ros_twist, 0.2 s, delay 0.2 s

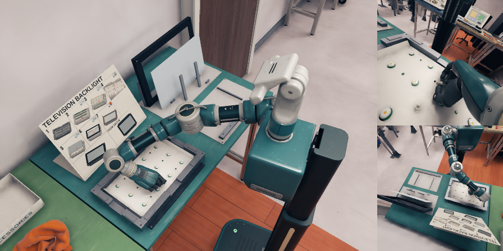R 456 101 15, -9 -29 -95, -100 0 9, 11, tips 18 29 106, 18 66 107, 6 44 74, -10 40 66, -21 39 60. Base. Camera 29 692 1205, 28 -59 -76, -91 -42 -1

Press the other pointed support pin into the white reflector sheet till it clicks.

twist: {linear: {x: 0.000, y: 0.000, z: 0.000}, angular: {x: 0.00, y: 0.00, z: 0.00}}
gripper: {position: 0.004}
thumb: {thumb_x: 0.000, thumb_y: 0.005, thumb_z: 0.002}
index: {index_x: 0.003, index_y: -0.012, index_z: 0.000}
middle: {middle_x: 0.000, middle_y: 0.000, middle_z: 0.000}
ring: {ring_x: 0.000, ring_y: 0.000, ring_z: 0.000}
little: {little_x: 0.000, little_y: 0.000, little_z: 0.000}
cmd_vel: {linear: {x: 0.000, y: 0.000}, angular: {z: 0.00}}
